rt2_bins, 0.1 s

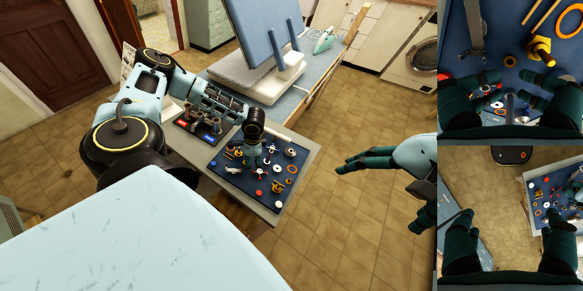R 411 -18 332, 0 0 -100, 0 100 0, 112, tips 19 -66 131, 19 66 131, -19 66 131, -19 -66 131. L 418 279 42, 9 -7 -99, 58 82 0, 23, tips 19 20 109, 19 -19 109, -19 -19 109, -19 19 109. Base. Head 54 53. Camera 97 61 634, 35 48 -80, 81 -59 0

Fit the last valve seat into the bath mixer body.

0 128 128 128 128 128 128 0 128 128 128 128 128 128 128 128 128 128 128 128 128 128 128 128 128 128 202 128 128 128 128 128 128 128 128 128 128 128 128 128 128 128 128 128
